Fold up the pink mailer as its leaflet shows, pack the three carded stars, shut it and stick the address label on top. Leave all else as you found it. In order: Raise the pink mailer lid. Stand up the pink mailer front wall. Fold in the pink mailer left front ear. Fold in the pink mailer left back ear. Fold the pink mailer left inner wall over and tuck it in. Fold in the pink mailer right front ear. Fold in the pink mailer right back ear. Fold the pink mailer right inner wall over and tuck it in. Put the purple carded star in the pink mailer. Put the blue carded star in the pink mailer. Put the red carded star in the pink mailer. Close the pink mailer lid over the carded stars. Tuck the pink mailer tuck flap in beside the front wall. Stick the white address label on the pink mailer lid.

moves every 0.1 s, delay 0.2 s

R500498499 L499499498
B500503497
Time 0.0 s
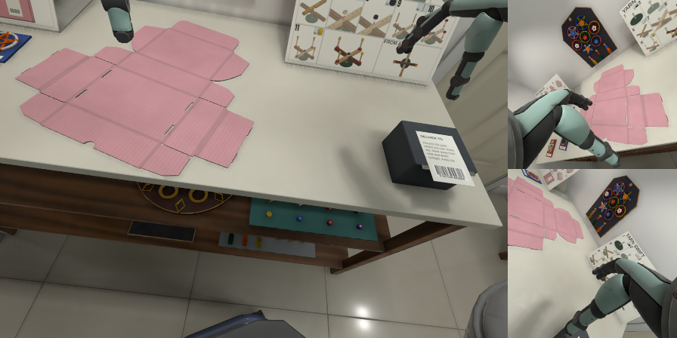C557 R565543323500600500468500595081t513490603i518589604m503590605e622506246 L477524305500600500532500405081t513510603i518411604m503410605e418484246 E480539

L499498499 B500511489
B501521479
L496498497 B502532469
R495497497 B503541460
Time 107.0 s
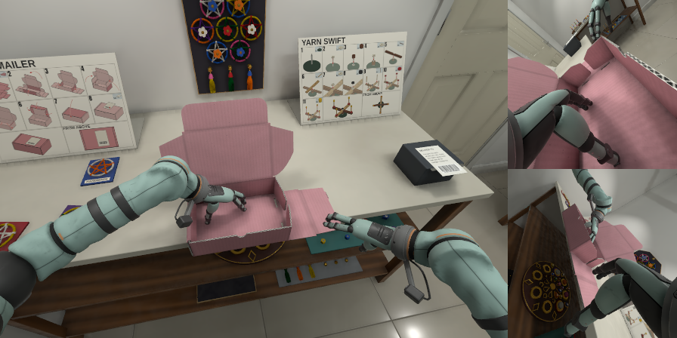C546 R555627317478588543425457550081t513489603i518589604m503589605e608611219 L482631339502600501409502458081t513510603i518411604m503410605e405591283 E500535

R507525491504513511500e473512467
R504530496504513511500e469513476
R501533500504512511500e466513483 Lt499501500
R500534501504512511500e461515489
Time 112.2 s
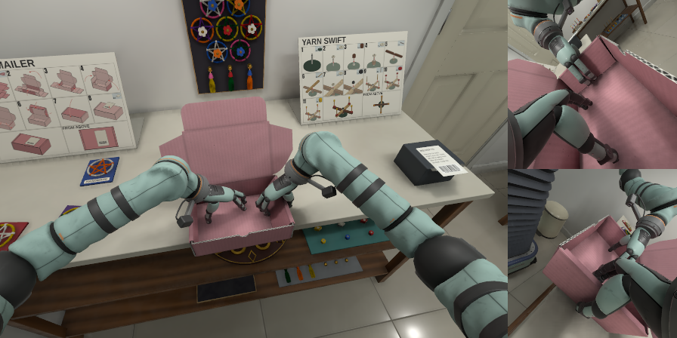C546 R516629340508600501402508483035t513517604i518563605m504566605e577593288 L483631339502600501410502457081t513507603i518411604m504409605e406591282 E500535

R505495500500500505500t501506499i500493499m500497499 Lm502508502
R505495501499500506500t501507499i499493499m500496500 Lt501499500
R505496501499500505500t500508498i499491498m500495499 Lm500506503
R503498500t500508498i499490498
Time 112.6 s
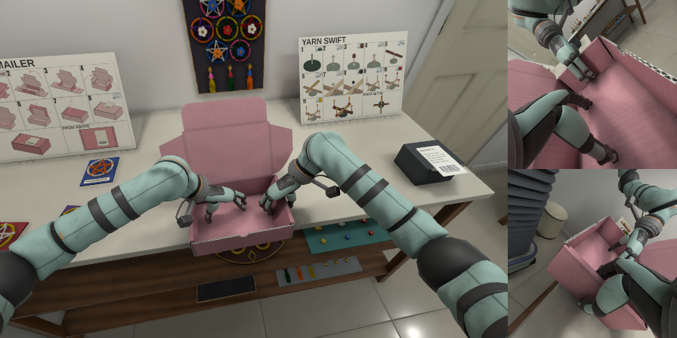C546 R517628340504600501402504483026t513523603i518561605m504562604e579593287 L483631338501600501410502457081t513507603i518411604m506412604e406591282 E500535

Rt500508498i500489498m500495499
Rt501508498i500489498m500495499 Lt500503501m499505503
Rt501510498i500488498m500494499 Lt500504500m499504502
Rt501512497i500487497m500494499 Lm499504502
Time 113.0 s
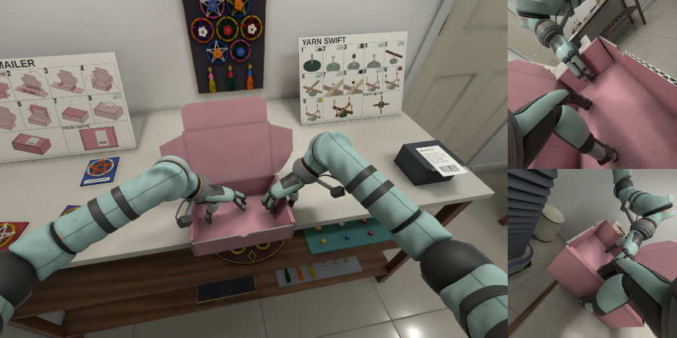C546 R518628340500600500402500483022t513525603i518559605m504560605e580594287 L483631338502600501409502458081t513508604i518411604m505413606e406591282 E500535

Rt501513496i500486496m500493498 Lt500502500m499503502
Rt501514495i499485496m500493498
Rt501515495 Lm498502502
Rt501516495i499484496m500493498
Rt502517494i500484495m500492498
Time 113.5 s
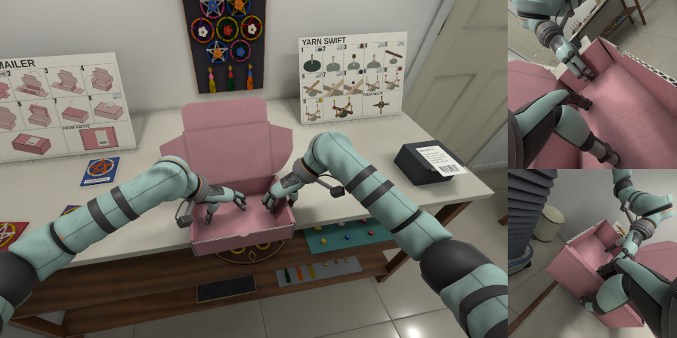C546 R518628340500600500402500483020t513526603i517558605m503559605e580594287 L483631338502600501409502458081t513511603i518411604m505413606e406591282 E500535

R502498500t502518494i500483495 Lm498501501
R501496500t502519493
R501496500t502520492i499482494m501492497 Lm498500501
R501496500t503523491i499481494m501490497 Lm497500501
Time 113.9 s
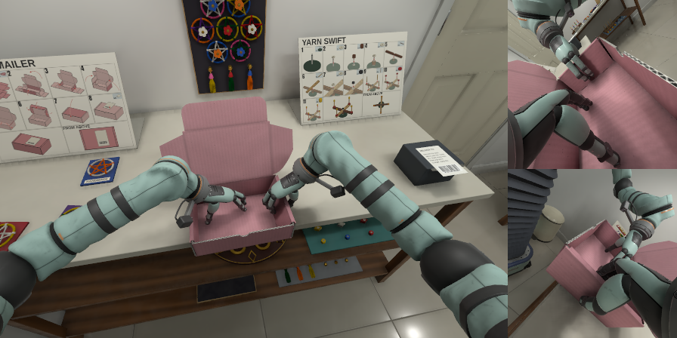C546 R518627340500600500402500483019t513526604i518557605m503558605e580594287 L483631338502600501409502458081t513511603i518411604m504412606e406591282 E500535

Rt503524490i499481493 Lm497499501
hold
Rt503525489i499484494m500493498 Lm497498501
Lm497497501
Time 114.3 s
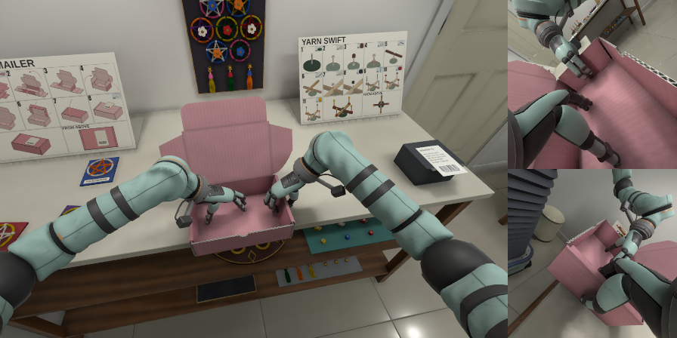C546 R518627340501600500402501483008t513529603i518550604m504551603e580593287 L483631338502600501409502458081t513511603i518411604m504413606e405591282 E500535

Rt503525489i499487495 Lm497496501
Rt503525488m500496499
Rt503526487i500487494 Lm497495500
R498498499504500501500t502520491i500490496m500497500
R498499498511500503500t502517493i500492497m500499500 Lm497494500
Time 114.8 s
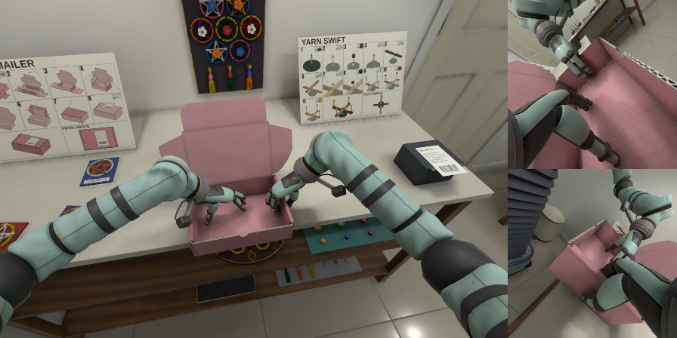C546 R519627340501600500402501483004t513531603i517547604m504548603e580593287 L483631338502600501409502458081t513511603i518411604m504413606e405591282 E500535

R498501497516500503500t502514495i499494498e506519482
R498502497517500503500t501513495i499495498m499500500 Lm497494500
R498504497517500503500t501512496i499496499m499501500 Lm498494500
R499505497517500503500t501511496i499497499
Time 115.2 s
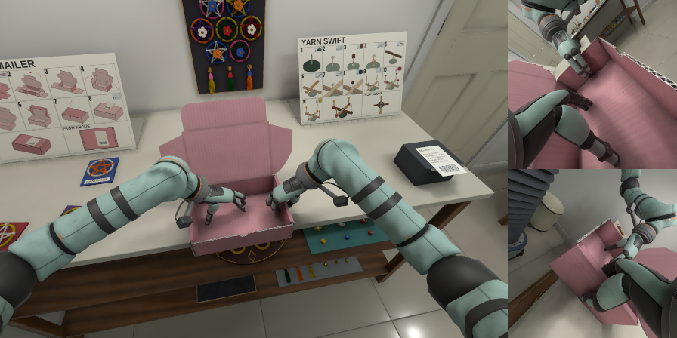C546 R518628340497598521401500483005t513530604i518547604m504549604e583600281 L482631338502600501409502458081t513510603i518411604m502410605e405591282 E500535

R499506498517500503500i500498499
R499507498517500504500t502510497m500499500 Lt499500500
R499507498517499503500t502509497 Lm500498501
R498506498517499503500i500497500
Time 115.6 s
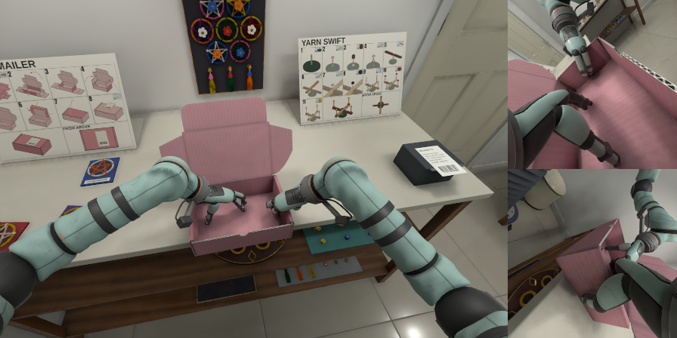C546 R519629341493590543401500483006t512530603i517547604m503550604e585606274 L482631339502600501409502458081t513510603i518411604m502409605e405591282 E500535

R498505498513500502500i500498500 Lm500499501
R499505499506500501500 Lm500499501
hold
Rt501510497 Lm500500501
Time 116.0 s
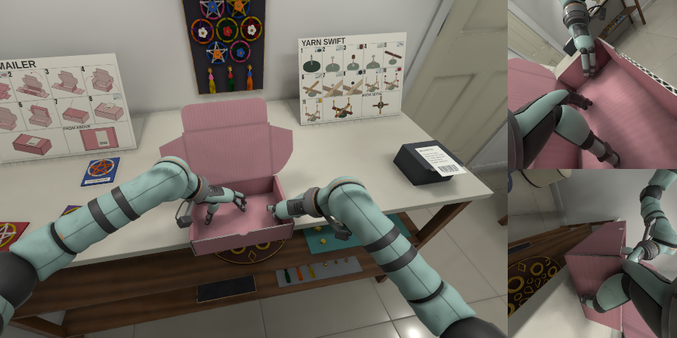C546 R518629341490580560401501483006t513529604i518547604m503548604e586613265 L483631339502600501409502458081t513510603i518411604m502408605e406591283 E500535

hold
Lm501501502
Ri500499500e496506494 Lt500501500
R499504499t501505499
R500502499t500499500i500500499 Lm501502501
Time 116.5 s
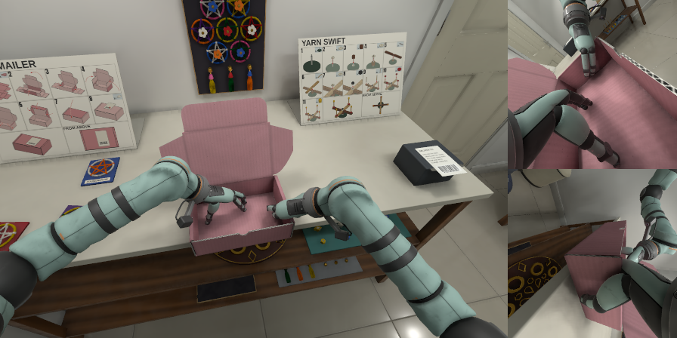C546 R518629341491580559401501484006t512529604i518547604m503548604e586613265 L483631339502600501409502458081t513510603i518411604m503409605e406591283 E500535

R500500499i500501500m500501500
R500499498t500498500i500502500m500502500
R500485496499503501500t500498500i500503500m500503500 L500501500m500502501
R501464495494507500500t500497500i500504500m500504500 L500494502500501504500m500503501
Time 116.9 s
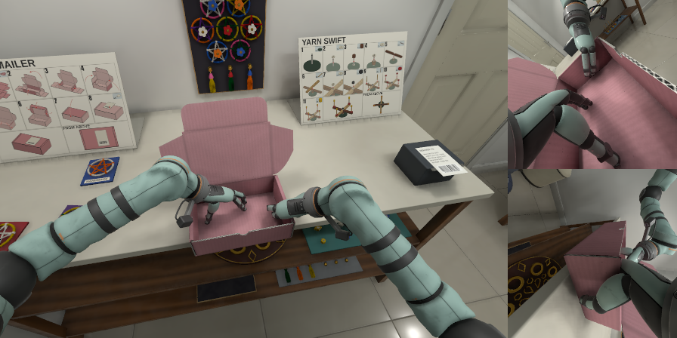C546 R518629340490580560401500483010t512526604i518548604m503549604e585613263 L483631339502600501409502458081t513511603i518411604m504409605e406591282 E500535

R506452494492509499500t500490500i500511501m500510501 L501490504505503505500t500499500
R511450492492509499500t500486500i500516501m500515501e511477522 L502490504510506505500m500501500
R520454491495506500500t500482500i500520501m500518501 L503493503512508506500
R530460492498503500500t500481500i500520500m500519501 L504495503513508506500m500499499
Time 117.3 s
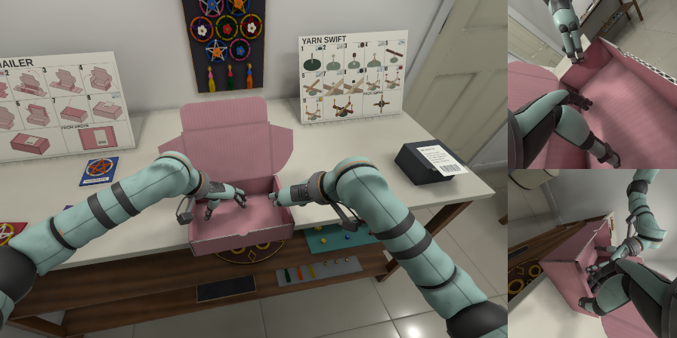C546 R521611336498586552400500496027t512518604i518558605m503558605e590605270 L483628340497600509407500462081t513510603i518411604m504411606e406589283 E500535

R526474495t500485500i500517500m500516500 L504496504513507505500
R512489498m500511500 L504496504513507505500
L503496505514508505500
L503497505514508505500
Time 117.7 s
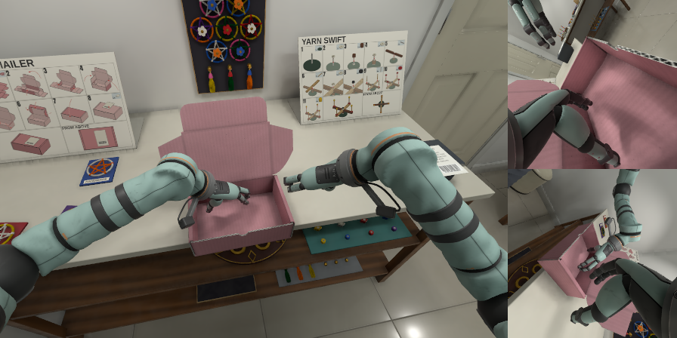C546 R530600334499586550400500498064t512501604i518578606m503577605e597598272 L484626343491596526404499472081t513510603i518411604m504411605e406589283 E500535

L503497504513507505500
L504496504513507504500
L502497511510506503500
L497499522
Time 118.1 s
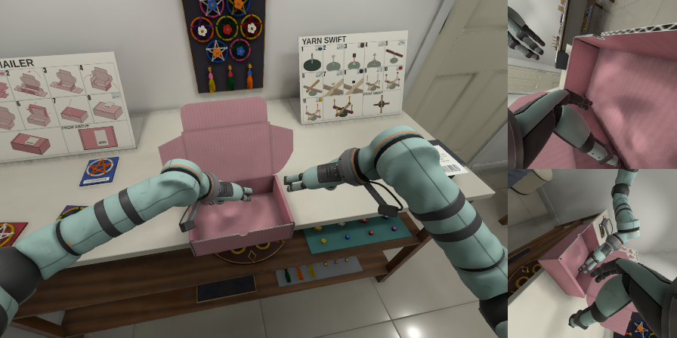C546 R530600334499587550400500498070t512498604i518581606m503580605e598598272 L486625346489586549401496484081t513510603i518411604m504410605e407591283 E500535

L494499530501501500500
L494499532
R500499499 L494499531501501500500
L494498530
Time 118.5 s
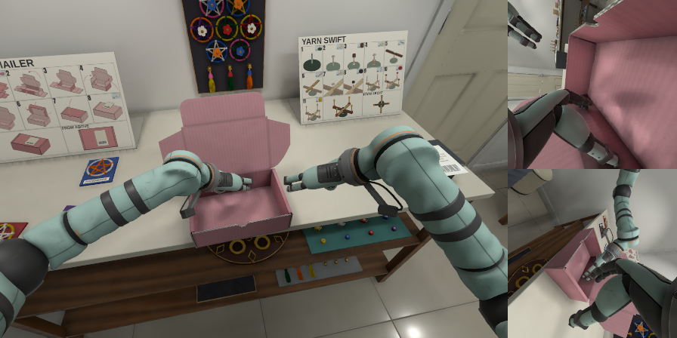C546 R530600334499587550400500498070t512498604i518581606m503580605e598598272 L484625358489584553401496487081t513510603i518411604m504410605e411588287 E500535

L497488514
L501472489500500500500
L498463473
L491463468
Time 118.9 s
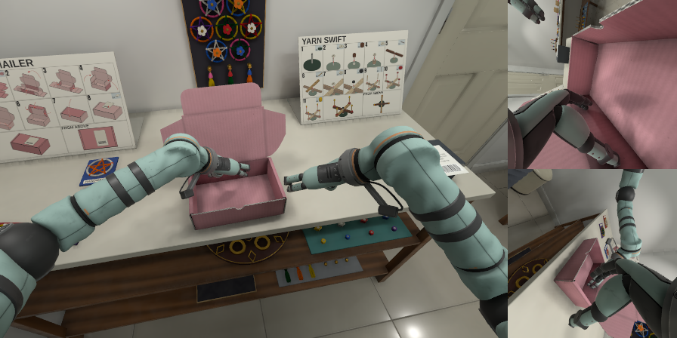C546 R530600334499587550400500498070t512498604i518581606m503580605e598598272 L483621365490584553401496488081t513510603i518411604m504410605e413585289 E500535

L485466469
L480470471498499499500
L479478476495496498500e478489489
L479486483491492496500
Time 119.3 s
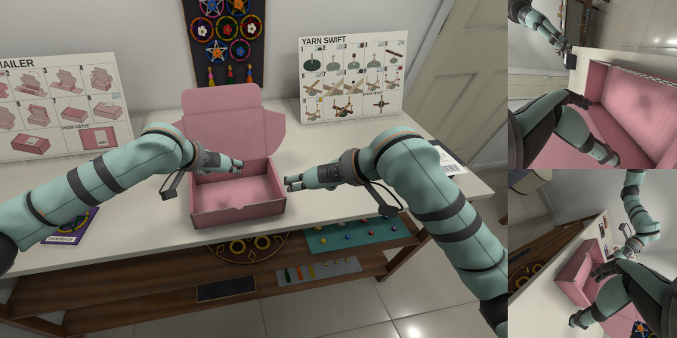C546 R531600334499587550400500498070t512498604i518581606m503580605e598598272 L478606353490584553401496488081t513510603i518411604m504410605e403579287 E500535

L479491488489489495500
L478494490489488495500
L477495491489488495500
L477496491489489494500
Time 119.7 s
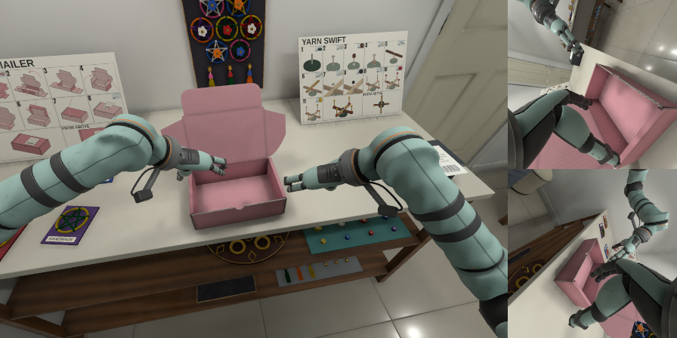C546 R531600334499587550400500498070t512498604i518581606m503580605e598598272 L468601345489592538404500473081t513510603i518411604m504410605e392573281 E500535

L477496491489489494500
L476496491489488495500
L476496491488488495500
L476496492489489494500
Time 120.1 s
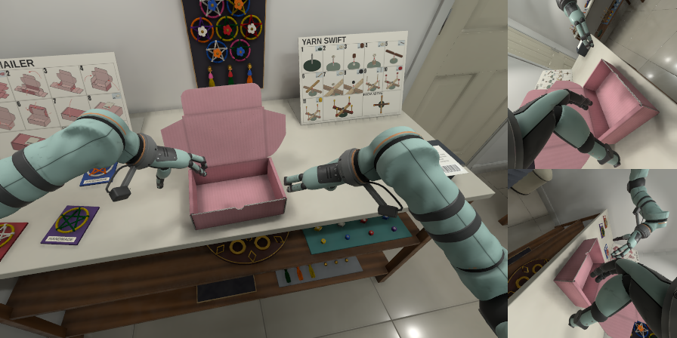C546 R531600334499587550400500498070t512498604i518581606m503580605e598598272 L457600341492598521410502456081t513510603i518411604m504410605e385569276 E500535

L477496492489489494500
L477496491489489495500
L482497493492492497500
hold
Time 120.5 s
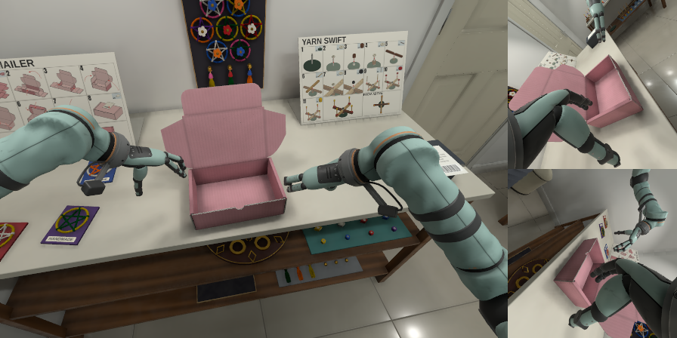C546 R531600334499587550400500498070t512498604i518581606m503580605e598598272 L448599338498600505418501443081t513510603i518411604m504410605e381565271 E500535

L499499499499499500500
hold
hold
hold
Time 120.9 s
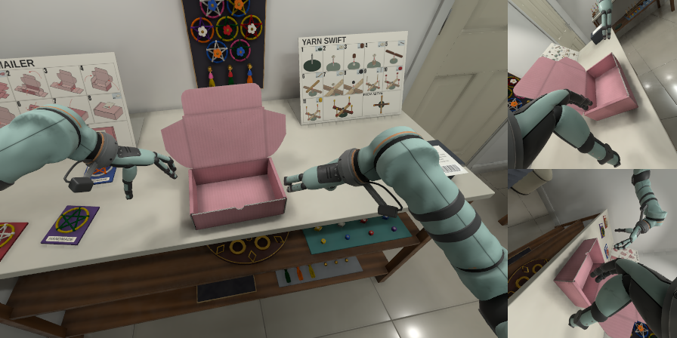C546 R531600334499587550400500498070t512498604i518581606m503580605e598598272 L445599337500600499421499438081t513510603i518411604m504410605e378563269 E500535

hold
R501498498 L500497498
R501497498
L501498498
hold
R500499499
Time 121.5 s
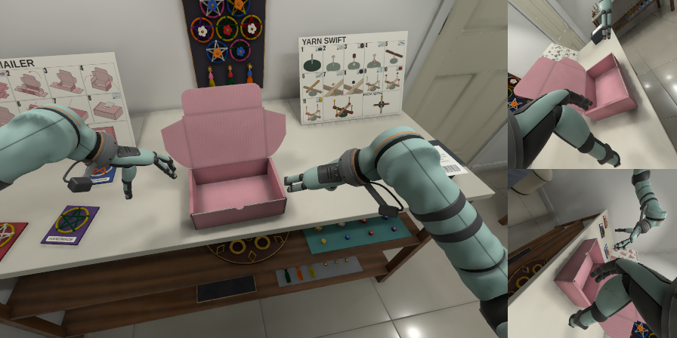C546 R531599334499587550400500498070t512498604i518581606m503580605e599598272 L445599336500600499421499438081t513510603i518411604m504410605e378563269 E500535

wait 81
Lm500501500
Li498499500m499513500
Li497499499m500540488
Li496500499m501547471
Li497499499m502538460
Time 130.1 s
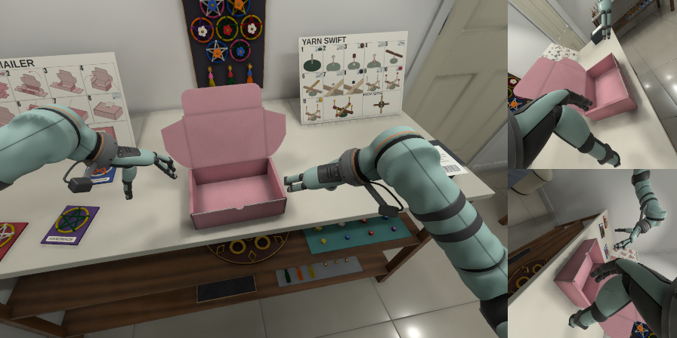C546 R531600334499587550400500498070t512498604i518581606m503580605e598598272 L445599336500600499421499438079t513510603i516412604m503425604e378563269 E500535

Li498498499m502518468
hold
hold
Lm500500498
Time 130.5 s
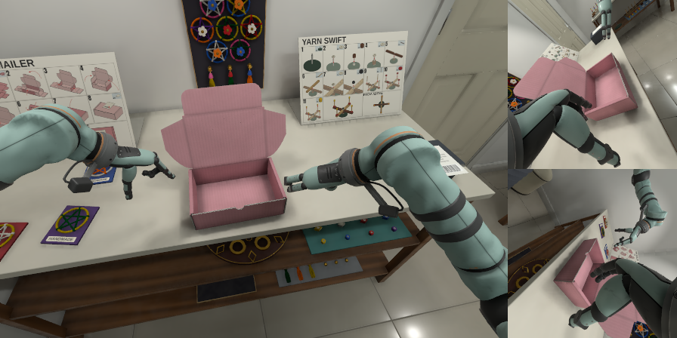C546 R531600334499587550400500498070t512498604i518581606m503580605e598598272 L445599336500600499421499438059t513510603i513414605m505463565e378563269 E500535

Lm500500499
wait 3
L481505493501492499500t500493501i500504501
L461513488502484499500t500489498i500509496
L454515485503482499500t500485492i500512491
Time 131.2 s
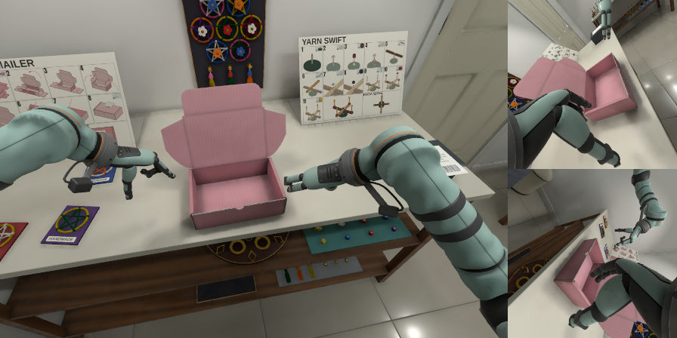C546 R531600334499587550400500498070t512498604i518581606m503580605e598598272 L444599336500600500422500437059t513510603i513413605m505463563e378563268 E500535

L454515485503482499500t500486487i500509489
L455515487502481499500t500489489i500509488
L456516488502481499500t500490493i500509493
L456517488502482500500t500496500i500505499m500500499e493485472
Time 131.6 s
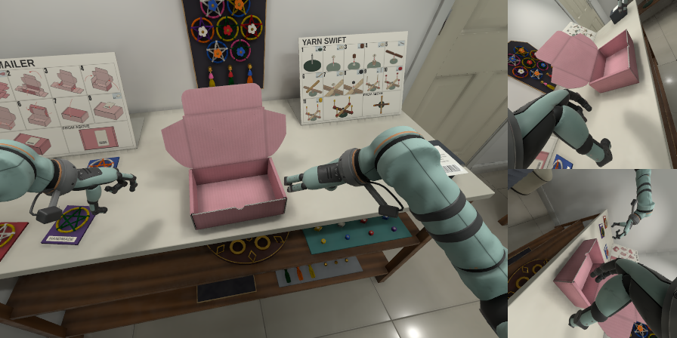C546 R531599334499587550400500498070t512498604i518581606m503580605e599598272 L424606331502600504443504418035t514493595i513427597m505463563e369557252 E500535

L455518487502482500500t499500499i499499499
L454520488503481499500t500498499i500502499
L454520489503481499500t500492497i501509496m500500499
L455520489502482500500t500498499i500503499m500500501
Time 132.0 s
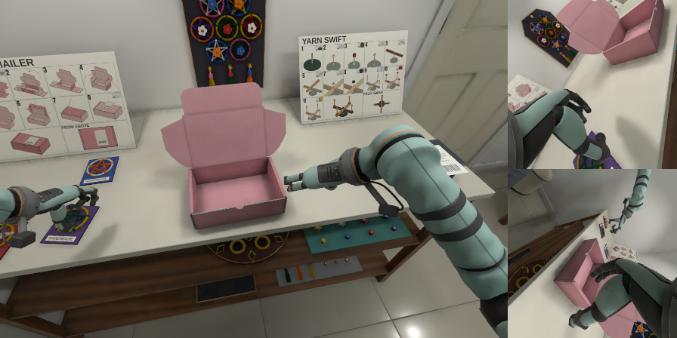C546 R531599334499587550400500498070t512498604i518581606m503580605e599598272 L401616325502600508472509404027t513488591i513433592m505463562e366547236 E500535

L459519489502483500500t500496499i500504499m499500500
L475511493501489500500t500502500i499497501m500500501
L492502497i500498501
hold
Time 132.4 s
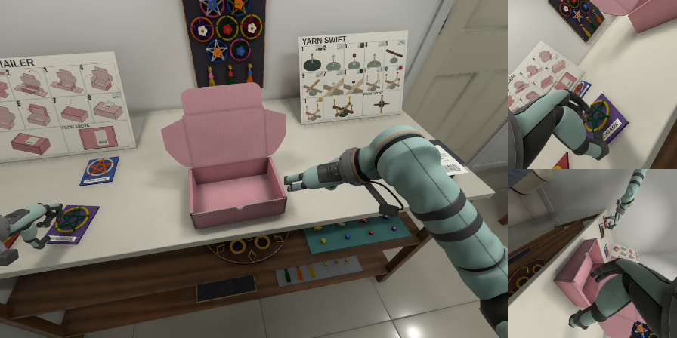C546 R531599334499587550400500498070t512498604i518581606m503580605e599598273 L384624322501599511495511401020t513483590i514438591m505463562e365547231 E500535

hold
hold
hold
hold
L502498499
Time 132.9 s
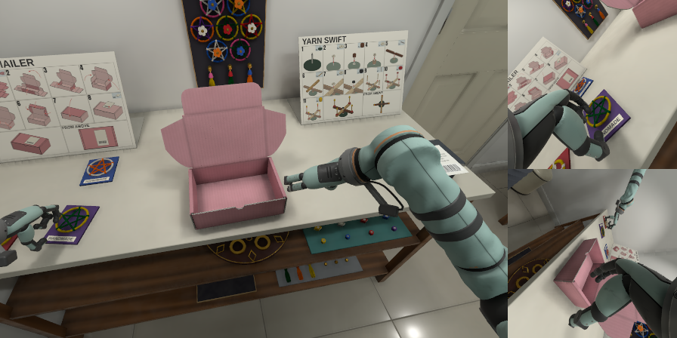C546 R531599334499587550400500498070t512498604i518581606m503580605e599598272 L384624322501599511495511401023t513485590i514436592m505463563e365547231 E500535

hold
hold
hold
L500506498
L500515499
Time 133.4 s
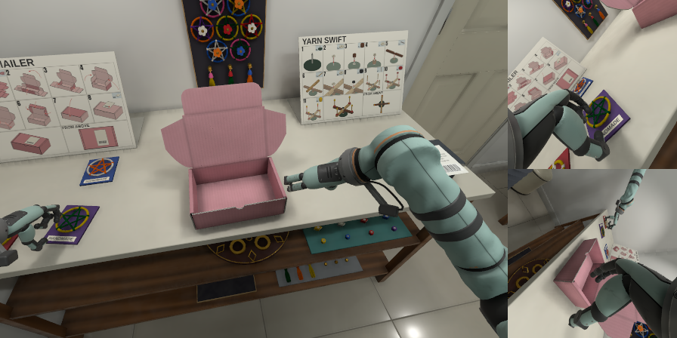C546 R531599334499587550400500498070t512498604i518581606m503580605e599598272 L384624322501599511495511401023t513485590i514436592m505463563e365547231 E500535

L500518500
L499517499
L500514499
L501510499
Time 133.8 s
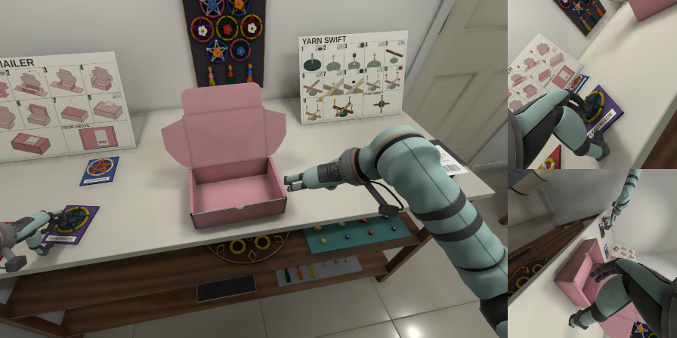C546 R531599334499587550400500498070t512498604i518581606m503580605e599598272 L384631322501599511495511401023t513485590i514436592m505463563e365554231 E500535

L501504499
hold
L500502498500500500500t501496501i500504501
hold
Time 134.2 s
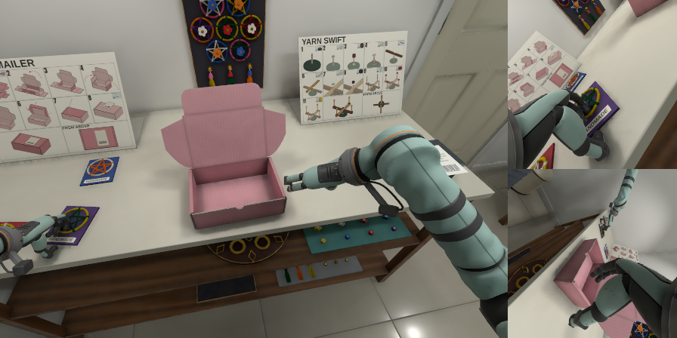C546 R531599334499587550400500498070t512498604i518581606m503580605e598598273 L384634322501599512495512401022t513485590i514436590m505463563e365559231 E500535

hold
Li500499501
Lt501497500
hold
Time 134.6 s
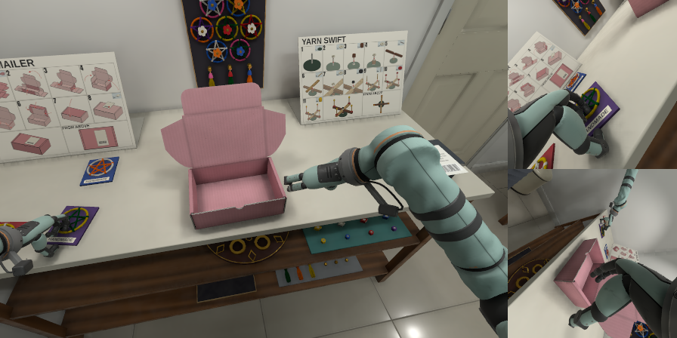C546 R531599334499587550400500498070t512498604i518581606m503580605e598598273 L384634322501599512495512401019t514481590i514437591m505463563e365559231 E500535

hold
Lt500498500
hold
Lt500498500
Lt500501500i500502501
Lt500495499i501507499m500500498
Lt501490497i502512497m500500497
Lt501488496i502513496
Lt501487496i502512497m500500497
Lm500500497
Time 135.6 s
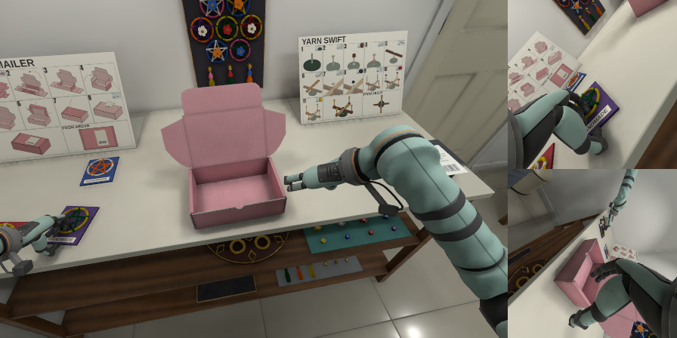C546 R531599334499587550400500498070t512498604i518581606m503580605e598598273 L384634322501599512495512401016t514479590i514439590m505463560e365559231 E500535

hold
Lm500500497
hold
L500499499
L500495499m500500498
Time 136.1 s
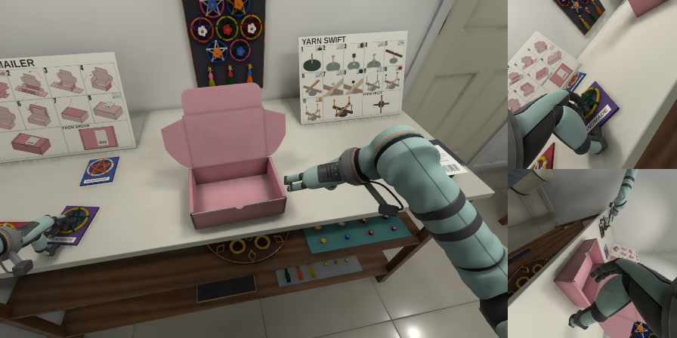C546 R531599334499587550400500498070t512498604i518581606m503580605e598598273 L384634322501599512495512401015t514479590i514439590m505463556e365559231 E500535

L500488499
L501481498
L503475498t502487494m500499498
L505469499
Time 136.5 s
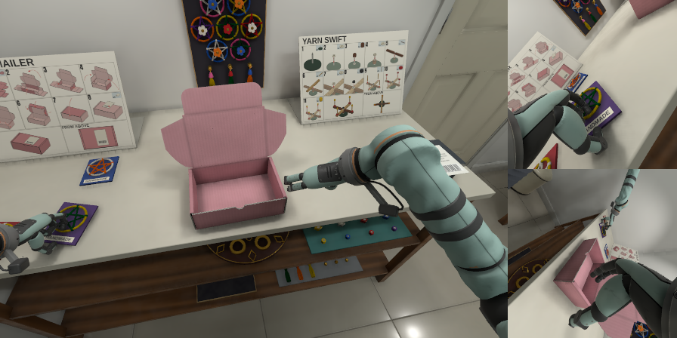C546 R531599334499587550400500498070t512498604i518581606m503580605e599598272 L384630322501599512495512401015t514479591i514439591m505463554e365554230 E500535

L514470499500504500500
L528477499500511500500
L538483500500515500500
L542486500500516500500
